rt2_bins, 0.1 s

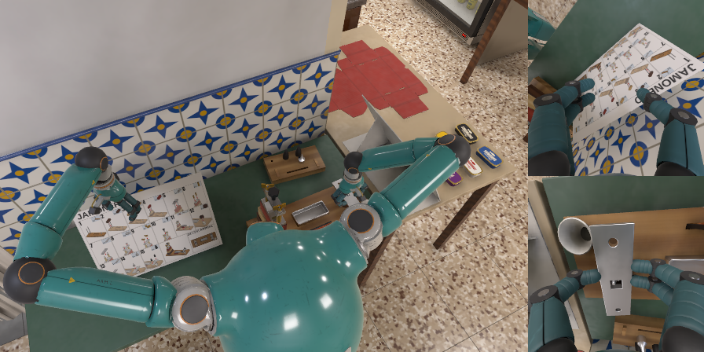R 274 -412 78, -2 -9 -100, -1 100 -9, 36, tips 0 -28 129, 12 26 130, -12 26 131. L 393 332 342, 0 0 -100, 68 73 0, 59, tips 0 39 145, 12 -38 147, -12 -38 147. Base. Camera -306 183 1336, 53 -23 -82, -41 -91 -1

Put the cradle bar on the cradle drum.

0 128 128 127 128 128 128 212 128 128 128 128 128 128 128 128 128 128 128 128 128 128 128 135 128 128 128 128 128 128 128 128 128 128 128 128
